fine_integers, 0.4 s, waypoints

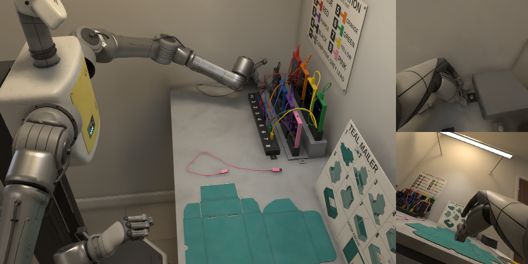R 275 -237 99, 84 31 -44, 47 -2 88, 9, tips 17 33 122, 18 68 124, 7 47 81, -11 44 71. L 766 583 17, 50 6 -86, 15 -99 2, 3, tips 18 -38 121, 19 -64 122, 7 -49 67, -11 -47 60. Base. Camera 398 -912 1025, 4 76 -65, 100 -8 -4
27521,-23690,9947,14770,17563,12444,893,1674,3259,12199,1803,6840,12378,716,4705,8060,-1066,4382,7149,76574,58274,1675,-30035,-2419,-8134,269,1768,-3795,12130,1872,-6449,12232,691,-4920,6736,-1085,-4680,6039,0,0,0

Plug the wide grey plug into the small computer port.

27528,-23707,9947,14777,17563,12451,896,1691,3265,12201,1793,6827,12377,709,4708,8071,-1082,4398,7121,77127,58247,1665,-30047,-2391,-8158,0,1870,-5603,11419,2206,-4749,11333,691,-4920,6536,-1085,-4781,5843,-7,1,-2
